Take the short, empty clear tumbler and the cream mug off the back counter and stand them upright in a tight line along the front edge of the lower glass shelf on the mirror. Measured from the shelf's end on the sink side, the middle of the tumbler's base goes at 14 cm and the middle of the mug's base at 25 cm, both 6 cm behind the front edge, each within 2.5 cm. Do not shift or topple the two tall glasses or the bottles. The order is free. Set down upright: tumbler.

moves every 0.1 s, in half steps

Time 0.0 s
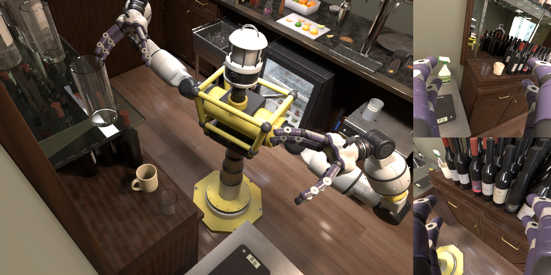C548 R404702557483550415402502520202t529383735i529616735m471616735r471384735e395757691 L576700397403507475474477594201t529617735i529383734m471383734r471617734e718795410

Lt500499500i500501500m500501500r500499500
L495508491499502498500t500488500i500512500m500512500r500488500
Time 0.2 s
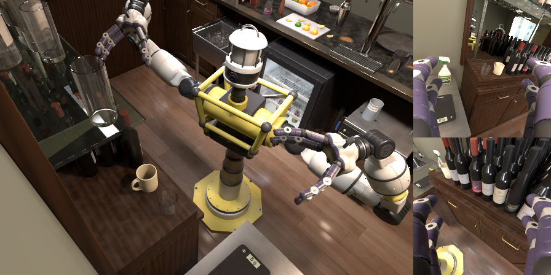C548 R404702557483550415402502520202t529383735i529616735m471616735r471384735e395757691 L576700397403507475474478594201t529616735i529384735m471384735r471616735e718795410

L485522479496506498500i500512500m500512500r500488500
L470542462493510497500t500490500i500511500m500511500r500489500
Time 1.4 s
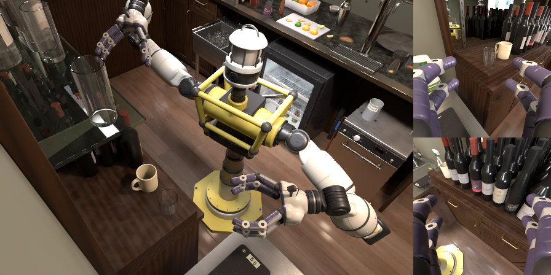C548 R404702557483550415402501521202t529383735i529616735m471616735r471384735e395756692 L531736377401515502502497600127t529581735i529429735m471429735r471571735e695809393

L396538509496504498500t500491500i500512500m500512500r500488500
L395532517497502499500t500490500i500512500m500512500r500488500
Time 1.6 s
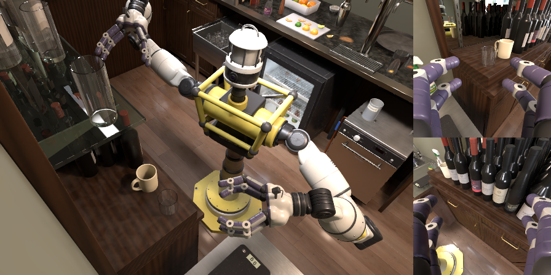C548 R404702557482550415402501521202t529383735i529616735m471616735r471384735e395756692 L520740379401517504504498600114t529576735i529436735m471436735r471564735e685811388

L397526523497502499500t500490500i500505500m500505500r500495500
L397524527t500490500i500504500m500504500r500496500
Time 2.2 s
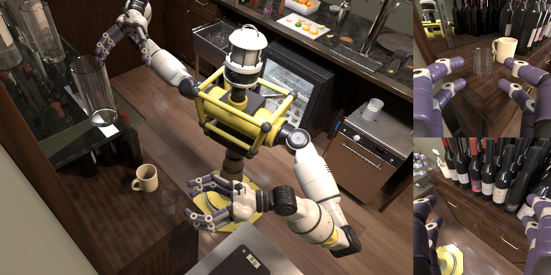C548 R404702557483550415402502521202t529383735i529616735m471616735r471384735e395756692 L492747386402518506506500600086t529561734i529449734m471449734r471551734e660814379

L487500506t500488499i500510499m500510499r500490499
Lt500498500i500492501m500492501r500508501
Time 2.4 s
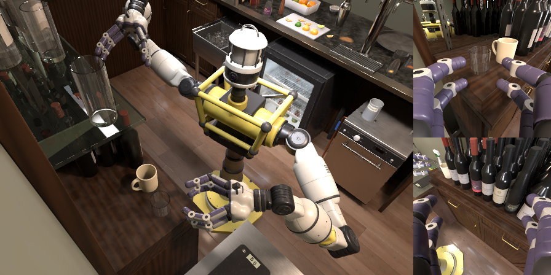C548 R404702557483550415402502520202t529383735i529616735m471616735r471384735e395757691 L491747386402518505505500600078t529555734i529451734m471451734r471549734e658814378

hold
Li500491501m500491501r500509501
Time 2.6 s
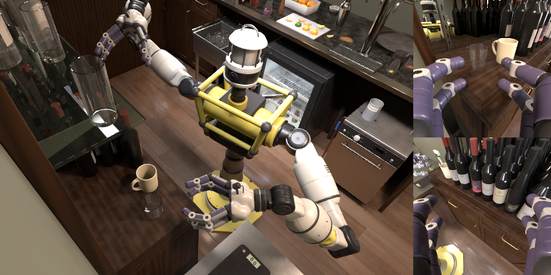C548 R404702557483550415402502520202t529383735i529616735m471616735r471384735e395757691 L491747386402517505505500600084t529556734i529446734m471446734r471554734e658815378

hold
L495500499
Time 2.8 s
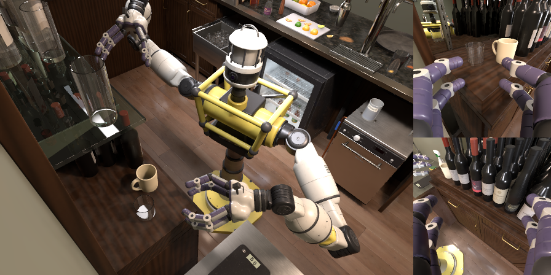C548 R404702557483550415402502520202t529383735i529616735m471616735r471384735e395757691 L491747386402517505505500600089t529557734i529443735m471443735r471557735e658815378

L477502497500498500500
L457502495500496500500
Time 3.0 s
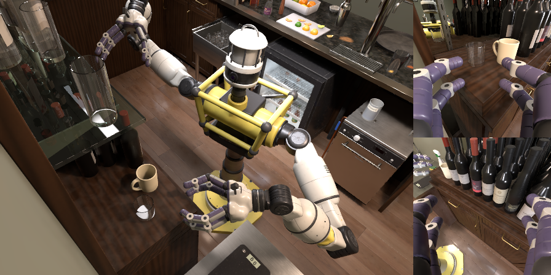C548 R404702557483550415402502521202t529383735i529616735m471616735r471384735e395757691 L488747386402518504504500600089t529557734i529443735m471443735r471557735e656815378

L439502495500494500500
L429502494500492500500
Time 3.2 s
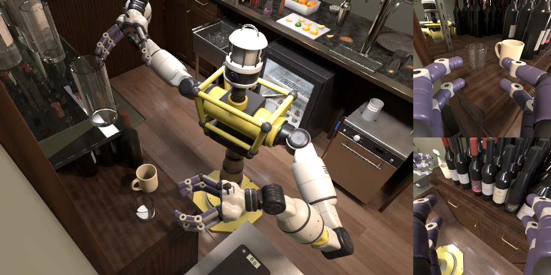C548 R404702557483550415402502521202t529383735i529616735m471616735r471384735e395757692 L481747385402518503503500600089t529557734i529443735m471443735r471557735e651814376

L426502493500490500500
L429502494498492501500
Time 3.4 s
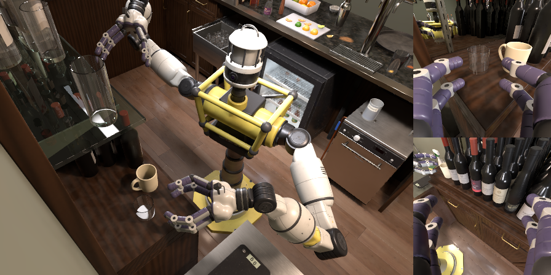C548 R404702557483550415402502521202t529383735i529616735m471616735r471384735e395756692 L473748384402518500500500600089t529557734i529442735m471442735r471557735e643813375

L432504497499494503500
L441506496499494503500
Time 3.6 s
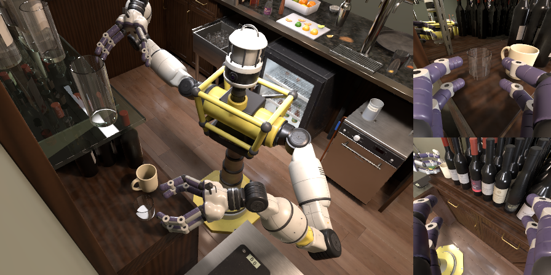C548 R404702557483550415402502521202t529383735i529616735m471616735r471384735e395756692 L466748384402518498498500600089t529557734i529442735m471442735r471558735e636813374

L454506497
L471504499
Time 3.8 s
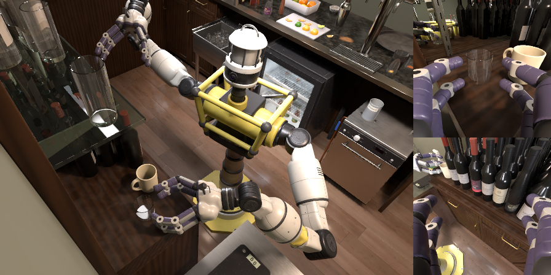C548 R404702557483550415402502521202t529383735i529616735m471616735r471384735e395757692 L462749384402518498497500600089t529557734i529443735m471442735r471558735e631813374

L488500500
hold
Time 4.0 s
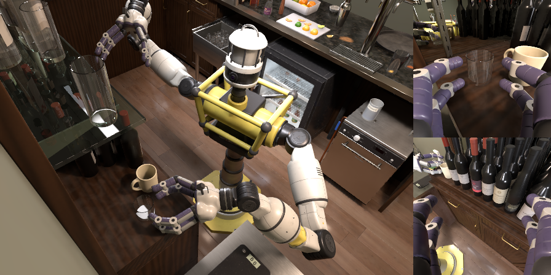C548 R404702557483550415402502521202t529383735i529616735m471616735r471384735e395757691 L460749383402518497497500600089t529557734i529443735m471442735r471558735e630814374

hold
hold
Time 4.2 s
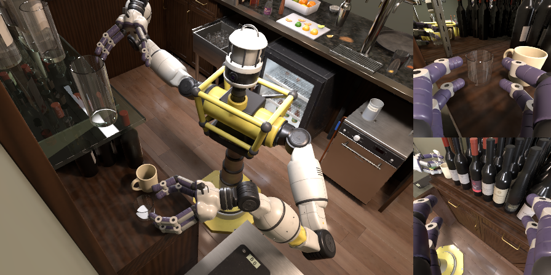C548 R404702557483550415402502520202t529383735i529616735m471616735r471384735e395757691 L461749384402517497497500600089t529557734i529443735m471442735r471558735e630814374

L510488513501494497500
L520474530501488495500
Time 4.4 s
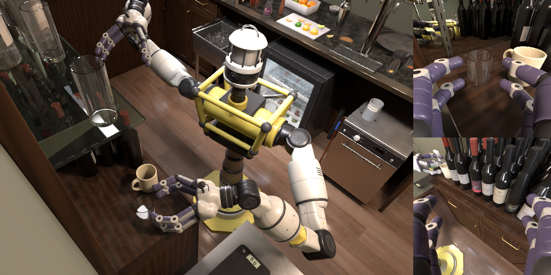C548 R404702556483550415402502520202t529383735i529616735m471616735r471384735e395757691 L462748385402518495494500600089t529557734i529442735m471442735r471558735e630813374

L531456556502480492500
L536452574501472490500
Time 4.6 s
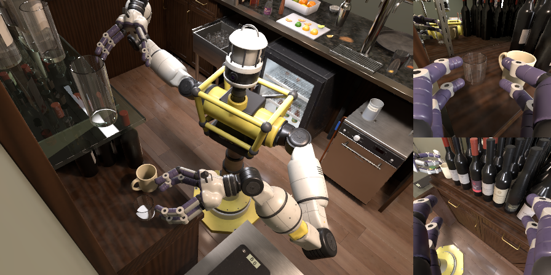C548 R404702557483550415402502520202t529383735i529616735m471616735r471384735e395757691 L466743391403521487486499599089t529557734i529442735m471442735r471558735e629808373

L530458587499466491500
L520470595500464493500
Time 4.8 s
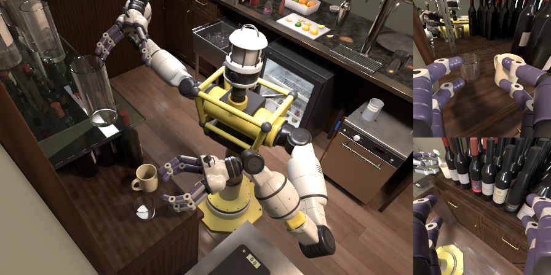C548 R404702557483550415402502521202t529383735i529616735m471616735r471384735e395757691 L469739400406523474473499596089t529557734i529442735m471442735r471558735e624799372

L505488597500464496500
L493502596496464498500
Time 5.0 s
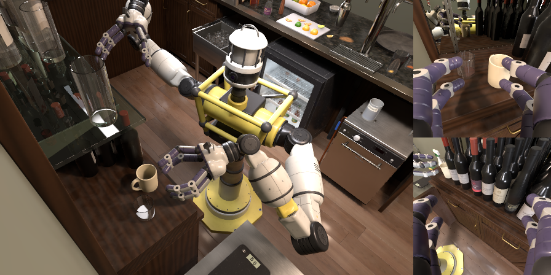C548 R404702557483550415402502521202t529383735i529616735m471616735r471384735e395756692 L470738409410523462461499592089t529557734i529442735m471442735r471558735e614791372

L481518596496466500500
L475528590496468505500
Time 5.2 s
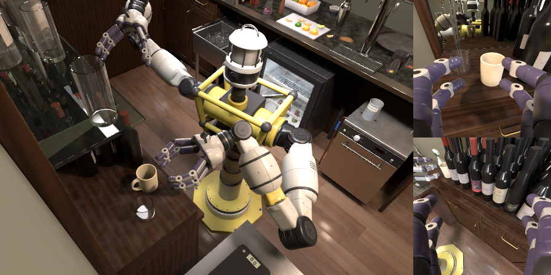C548 R404702557483550415402501521202t529383735i529616735m471616735r471384735e395756692 L468740419415520451450500587089t529557734i529442735m471442735r471558735e600783374

L475530571496474505500e390434534
L480526552497482502500e429430529
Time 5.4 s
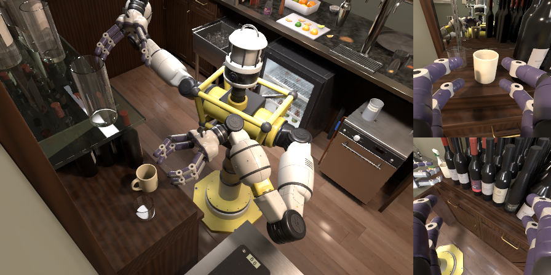C548 R404702557483550415402502521202t529383735i529616735m471616735r471384735e396756692 L465743425419516443442499582089t529557734i529442735m471442735r471558735e587777377

L491512527499490498500e469448514
L498506508
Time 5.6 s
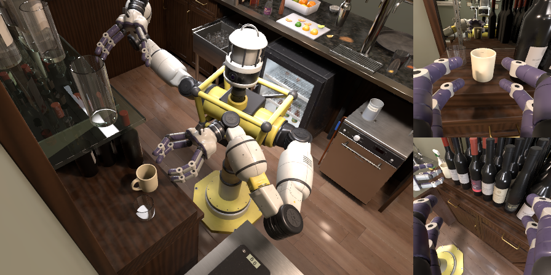C548 R404702557483550415402502521202t529383735i529616735m471616735r471384735e395756691 L465744427421516440439500580089t529557734i529442735m471442735r471558735e583771379

hold
hold
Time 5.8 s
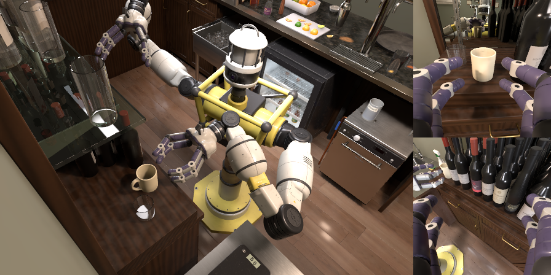C548 R404702557483550415402502520202t529383735i529616735m471616735r471384735e394757691 L465745427421517441440500580089t529557734i529442735m471442735r471558735e583771379

L489502490500506500500e530492491
L479506480500508500500e547482488
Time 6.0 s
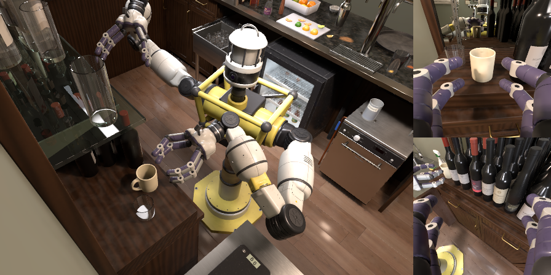C548 R404702557483550415402502520202t529383735i529616735m471616735r471384735e394757691 L464745427421517442441500581089t529557734i529442735m471442735r471558735e585770379

L470508469500510500500e551500483
L461510467500514500500
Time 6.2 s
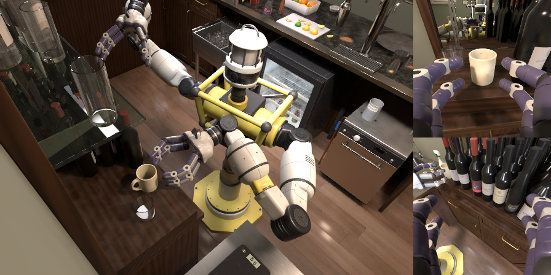C548 R404702557483550415402502520202t529383735i529616735m471616735r471384735e394757691 L459746423419517445444500583089t529557734i529442735m471442735r471558735e590769377

L459512467502512499500
L462510472
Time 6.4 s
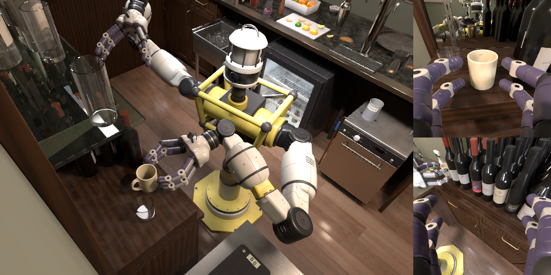C548 R404702557483550415402502520202t529383735i529616735m471616735r471384735e394757691 L455747419417518447446500584089t529557734i529442735m471442735r471558735e592772376

L469508479
L477506486
